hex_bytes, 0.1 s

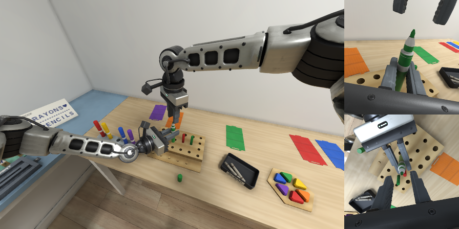R 4 296 335, 0 100 0, -48 0 87, 32. L 12 387 341, 79 14 60, 61 -1 -79, 17. Base. Head 5 40. Camera 515, 0 65 76, 100 0 0

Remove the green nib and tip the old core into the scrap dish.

800800800800800800B65800800800800800800FFF800800800800800
